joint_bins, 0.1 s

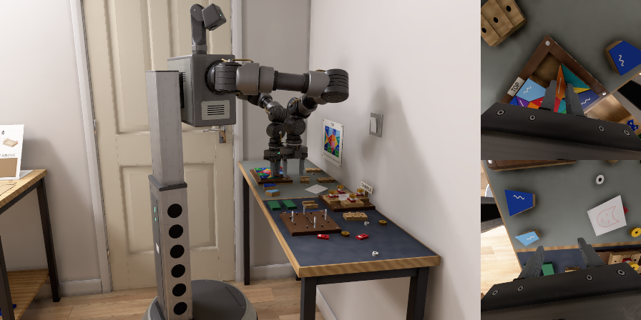R joints 87 29 -117 123 -67 -18 100, 385 -205 94, 0 0 -100, 99 -15 0, 64. L joints 77 -3 -111 91 -70 -13 104, 414 -6 43, 0 0 -100, -98 -17 0, 18. Torso joints 840. Base. Camera -476 -1504 527, 41 88 -23, 90 -43 -1

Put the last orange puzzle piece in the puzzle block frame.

128 128 128 128 128 128 128 149 128 128 128 128 128 128 128 75 128 128 128 128
